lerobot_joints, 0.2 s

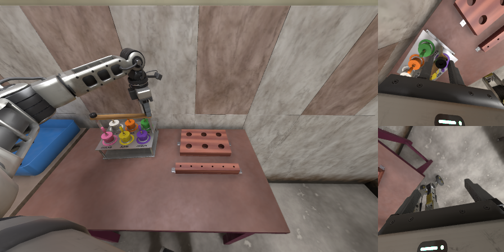R joints 106 101 -94 129 -85 101 -131, 270 -400 1053, 0 0 -100, -34 -94 0, 110. L joints 78 53 -71 84 -98 98 166, 501 327 1011, 0 0 -100, -68 -73 0, 35. Torso joints 462. Base. Camera 120 23 1341, 70 21 -68, 28 -96 0
{"right_j1.pos": 106.4, "right_j2.pos": 101.4, "right_j3.pos": -94.2, "right_j4.pos": 129.4, "right_j5.pos": -84.9, "right_j6.pos": 101.0, "right_j7.pos": -131.5, "right_grip.pos": 100, "left_j1.pos": 78.0, "left_j2.pos": 52.9, "left_j3.pos": -71.3, "left_j4.pos": 83.5, "left_j5.pos": -98.1, "left_j6.pos": 98.0, "left_j7.pos": 165.9, "left_grip.pos": 32, "t1.pos": 462.4, "forward.pos": 0.0, "left.pos": 0.0, "turn_left.pos": 0.0}

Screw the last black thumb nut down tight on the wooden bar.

{"right_j1.pos": 106.4, "right_j2.pos": 101.5, "right_j3.pos": -94.2, "right_j4.pos": 129.4, "right_j5.pos": -84.9, "right_j6.pos": 101.0, "right_j7.pos": -131.5, "right_grip.pos": 100, "left_j1.pos": 77.9, "left_j2.pos": 52.9, "left_j3.pos": -71.3, "left_j4.pos": 83.5, "left_j5.pos": -98.1, "left_j6.pos": 98.0, "left_j7.pos": 165.9, "left_grip.pos": 12, "t1.pos": 462.4, "forward.pos": 0.0, "left.pos": 0.0, "turn_left.pos": 0.0}
